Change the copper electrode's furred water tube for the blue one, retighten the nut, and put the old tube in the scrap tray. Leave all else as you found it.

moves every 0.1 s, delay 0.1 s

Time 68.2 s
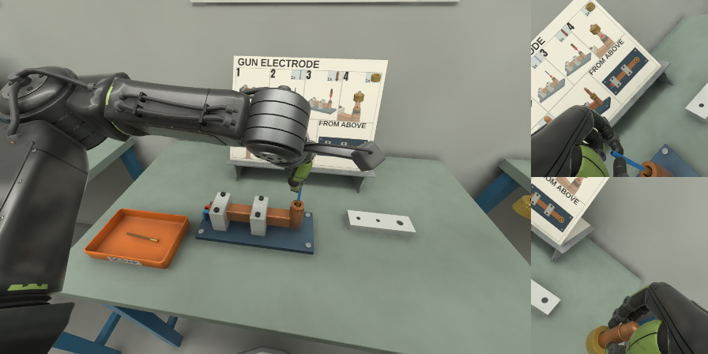C541 R617555308500600500513500599012t515532624i524560625m506558625r490543556l478541551e635547223 L518571328503600509463509408000t517463606i519447608m506455563r490458556l478458551e431527316 E509541

L499505499
L499505499
L499504499
L499504499
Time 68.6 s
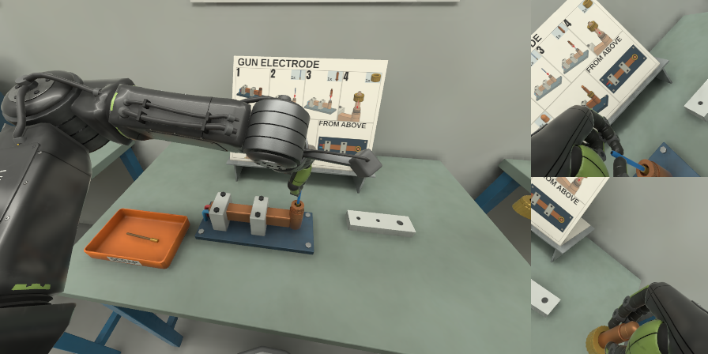C541 R617555308500600500513500599012t515532624i524560625m506558625r490543556l478541551e635547223 L518573328503600509463509408000t517463606i519447608m506455563r490458556l478458551e432528316 E509541

L499504499
L498504500
L498504500
L499504499
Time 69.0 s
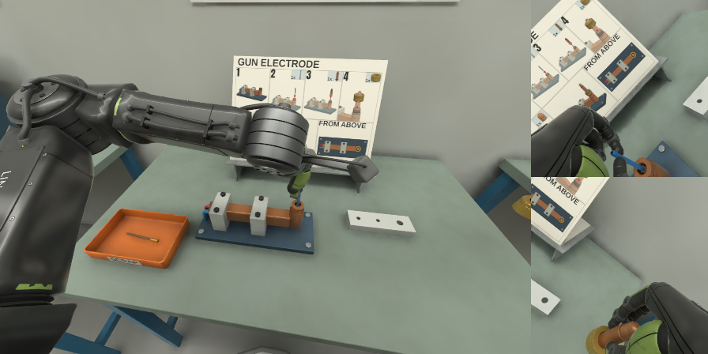C541 R617555308500600500513500599012t515532624i524560625m506558625r490543556l478541551e635547223 L518576328503600509463509408000t517463606i519447608m506455563r490458556l478458551e432529316 E509541

L499504499
L499504499
L499504499
L499502499
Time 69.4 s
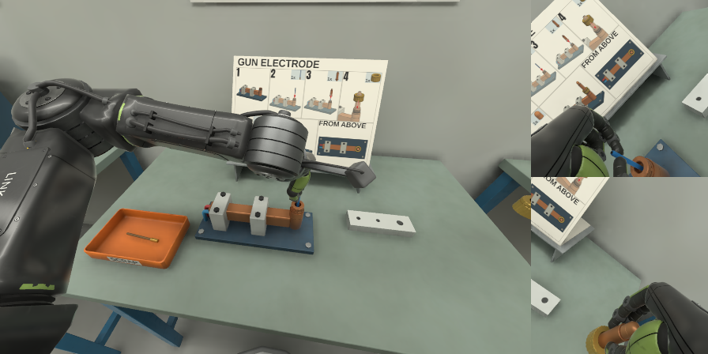C541 R617555308500600500513500599012t515532624i524560625m506558625r490543556l478541551e635547223 L518578328503600509463509408000t517463606i519447608m506455563r490458556l478458551e432531317 E509541

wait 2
Lt500497499i500503499
Lt500500501i500501500
Lt500502500i500498500
Lt500504500i500496499
Lt500509500i499489500m500501503r500501502l500501501
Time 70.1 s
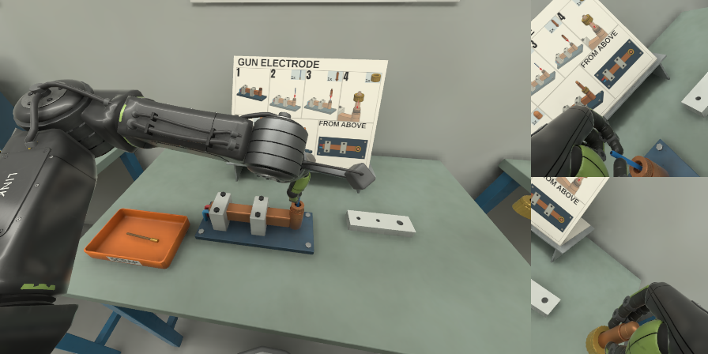C541 R617555308500600500513500599012t515532624i524560625m506558625r490543556l478541551e635547223 L518578328503600509463509408000t517466606i519445607m506455563r490458556l478458551e432531317 E509541

Lm500500506r500502506l500500503
Lt500502500m500500506r500501505l500501503
Lm500500506l501502506
Lm500501505r500500502
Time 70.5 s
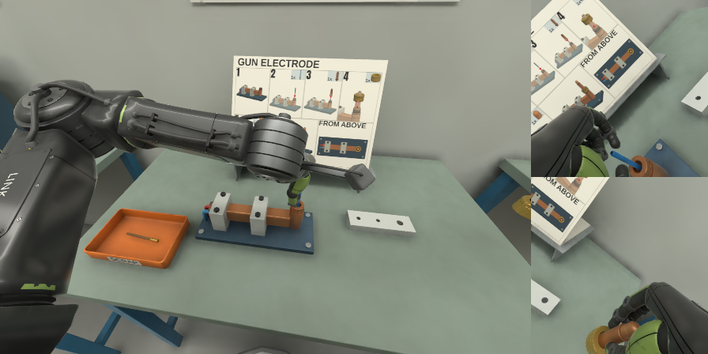C541 R617555308500600500513500599012t515532624i524560625m506558625r490543556l478541551e635547223 L518578328503600509463509408010t517471606i518436608m506456570r490459561l478460555e432531317 E509541

Lr500500502
Lm500500502r500500502l500500502
L498498499r500500502
L498495499m500500501r500500502
L499491499r500500502
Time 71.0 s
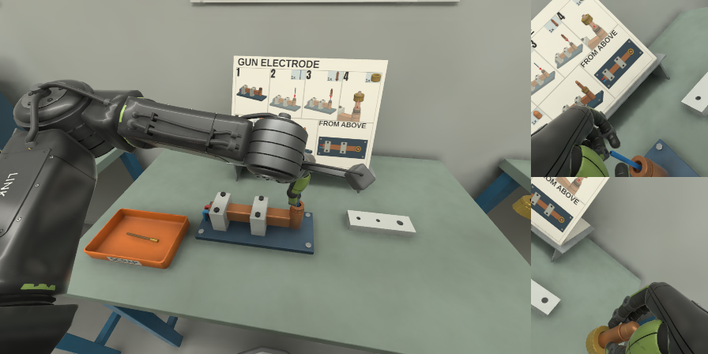C541 R617555308500600500513500599012t515532624i524560625m506558625r490543556l478541551e635547223 L518578328503600509463509408009t517470606i518435608m506456574r490459564l478461559e432530317 E509541

L499483499e500489496
L499473499e499484494
L494467499e495484493
L487466499e489486492
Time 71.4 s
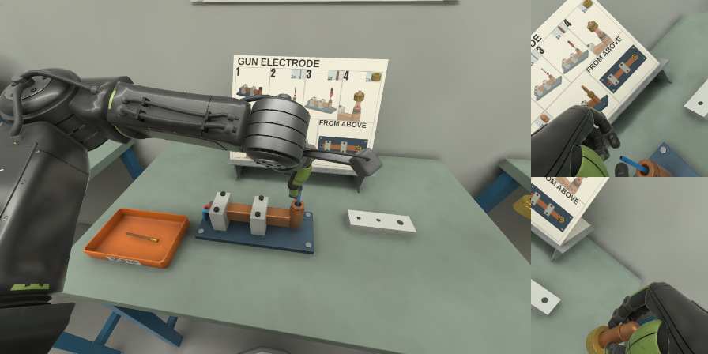C541 R617554308500600500513500599012t515532624i524560625m506558625r490543556l478541551e635547223 L518569328503600509463509408009t517470606i518435608m506457574r490459566l478461559e431524314 E509541

R495498500 L476472499t499511501i498488499e479491491
R490498501 L464480498499501500500t498517508i497479511e467498489
R480497503 L454487498498501500500t498521516i497474518e458503485
R468496505 L449490498498501501500t500519516i499482514
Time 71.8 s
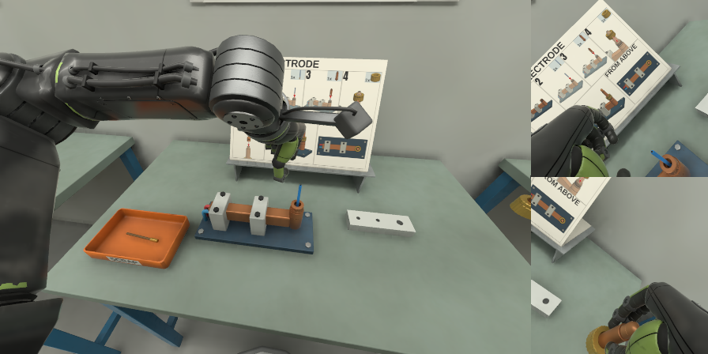C541 R614555309500600501513499599012t515532624i524560625m506558625r490543556l478541551e635546225 L506559328503600508462509408030t516483612i515419616m506457574r490459566l478461559e416523309 E509541

R458496507 L448490498498501501500t500514509
R451496509 L449491498
R447496509e494474524 L449492498498501501500
R446496509 L449491498t499501500
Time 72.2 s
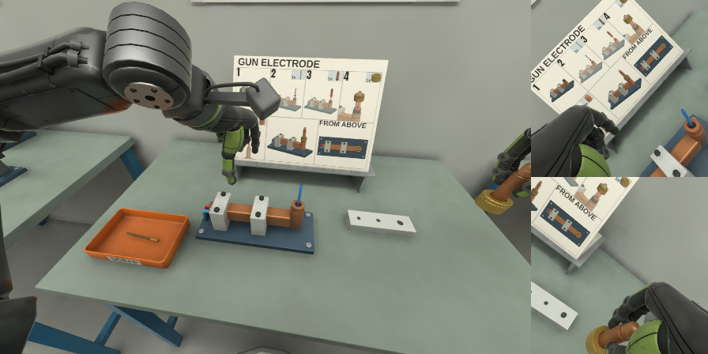C541 R596554312500600500513499599012t515532624i524560625m506558625r490543556l478541551e634538234 L485555327503600506461506408054t516500625i515406626m506457574r490459566l478461559e397529299 E509541

R446495509500501500500 L448490498498501501500
R445496510 L448490498
R445496510e480469535 L448491498499500501500e469514466
R446496510e476469535 L449491498498501501500e473514466
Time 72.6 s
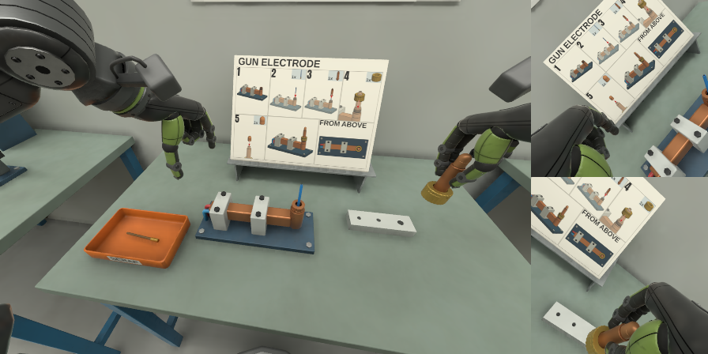C541 R573553316500600500513500599012t515532624i524560625m506558625r490543556l478541551e627524248 L462551326502600504460504409054t515501624i515406626m506457574r490459566l478461559e382536284 E509541

R447496510e473470535 L450491498e478515467
R448496510e469473535 L450491498499501501500
R448498510e465475534 L453491498499500501500
R447499510 L459492498499500501500
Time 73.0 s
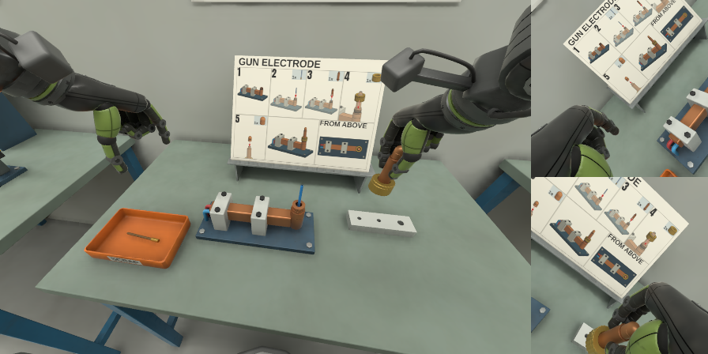C541 R550552321500600500513500599012t515532624i524560625m506558625r490543556l478541551e614512264 L441548325501600501458502409054t515501624i515406626m506457574r490459566l478461559e375543270 E509541

R450501509 L470493498499501501500
R457502508 L481495499
R468501506 L491497499
R480500503
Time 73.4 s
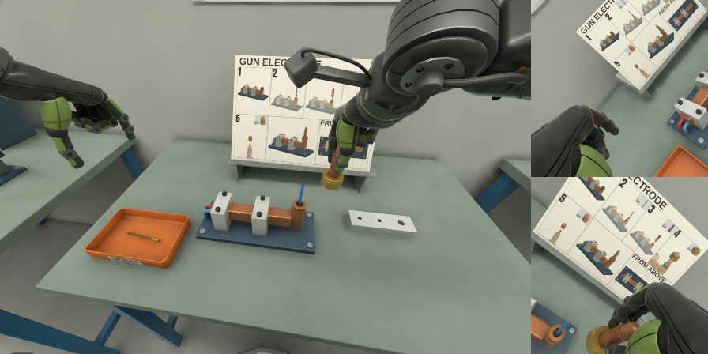C541 R529553325500600500513500599012t515532624i524560625m506558625r490543556l478541551e599506275 L429546324501600500458501409054t515501624i515406626m506457574r490459566l478461559e373545266 E509541

R490499501 L501498498
hold
L501499499
hold
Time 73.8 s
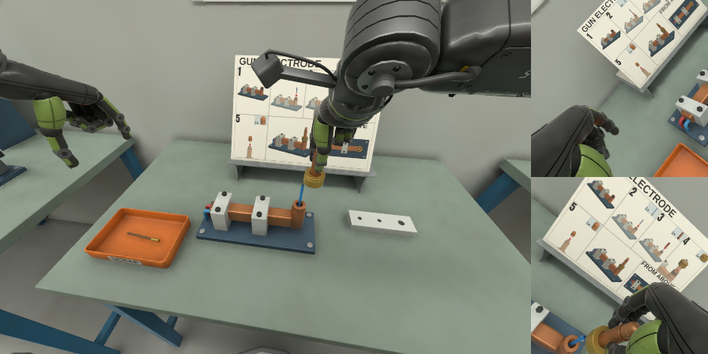C541 R525554326500600500513500599012t515532624i524560625m506558625r490543556l478541551e596506277 L428546324500600500458500409054t515501624i515406626m506457574r490459566l478461559e373545266 E509541

hold
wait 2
R502499498 L503498498
R503499498
hold
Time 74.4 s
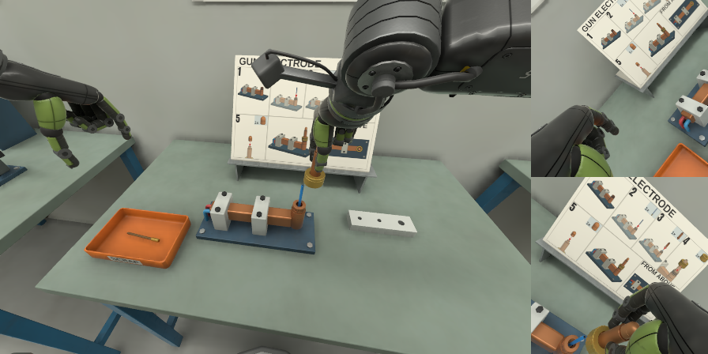C541 R525554325500600500513500599012t515532624i524560625m506558625r490543556l478541551e596506277 L429546324500600500458500409054t515501624i515406626m506457574r490459566l478461559e373545266 E509541

L501499499
hold
hold
R500498499
